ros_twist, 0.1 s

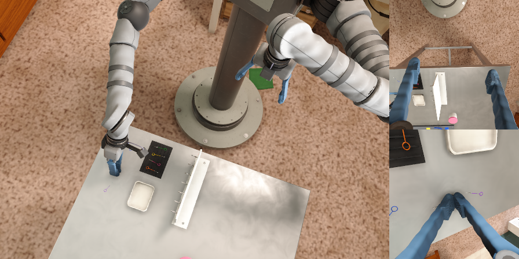R 766 -27 15, 39 14 -91, 86 31 41, 0. L 355 215 321, 0 0 -100, -11 99 0, 124. Camera 894 288 1243, -32 -15 -94, -59 80 8

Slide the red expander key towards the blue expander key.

right_twist: {linear: {x: -0.036, y: -0.025, z: 0.001}, angular: {x: -0.09, y: 0.20, z: 0.02}}
right_gripper: {position: 0.000}
left_twist: {linear: {x: 0.000, y: 0.000, z: 0.000}, angular: {x: 0.00, y: 0.00, z: 0.00}}
left_gripper: {position: 0.124}
